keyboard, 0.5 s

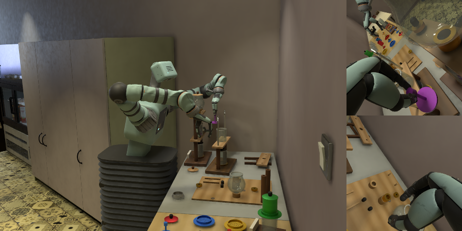R 134 430 1655, 0 100 2, 100 0 5, 19, tips 13 18 104, 13 61 105, 5 37 62. L 231 410 2082, 0 100 0, 25 0 97, 3, tips 13 -28 104, 13 -50 106, 6 -38 53. Base. Camera 697, -1 20 98, 100 3 0

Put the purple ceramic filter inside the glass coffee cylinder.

R> s1 L> d4 r41 s92 e18 x3
